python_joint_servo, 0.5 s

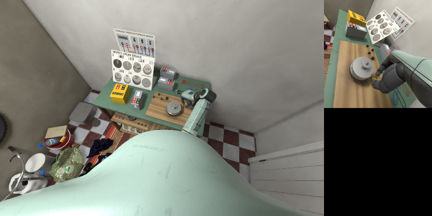R joints 27 17 95 32 -92 -57, 599 -139 160, 0 -1 -100, 81 59 -1, 7, tips 20 37 148, 21 72 149, 8 54 76, -14 52 67. Torso joints 761. Camera 97 4 928, 51 3 -86, 7 -100 0
arm.servo_j([0.479, 0.295, 1.651, 0.561, -1.613, -0.992])
arm.gripper.move(0.007)
arm.move_thumb(0.020, 0.037, 0.148)
arm.move_index(0.021, 0.072, 0.149)
arm.move_middle(0.008, 0.054, 0.076)
arm.move_ring(-0.014, 0.052, 0.067)
torso.move(0.761)

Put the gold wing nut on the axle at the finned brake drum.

arm.servo_j([0.323, 0.261, 1.671, 0.509, -1.525, -0.862])
arm.gripper.move(0.000)
arm.move_thumb(0.020, 0.045, 0.146)
arm.move_index(0.022, 0.065, 0.147)
